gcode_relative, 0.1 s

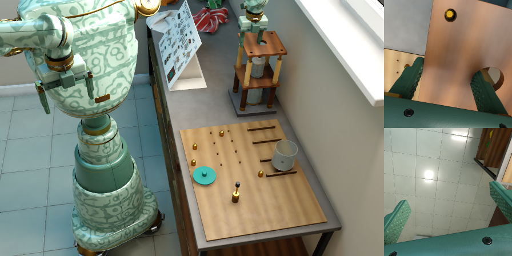R 430 -180 577, 1 -1 -100, 0 100 -1, 110. L 169 664 342, 1 0 -100, 37 93 0, 64. Base. Camera 1304 -361 1314, -59 39 -70, 53 85 3

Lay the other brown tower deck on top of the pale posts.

T2 G91 G1 X0.1 Y0.0 Z-2.8 A0.0 B0.0 C0.0 S52.0
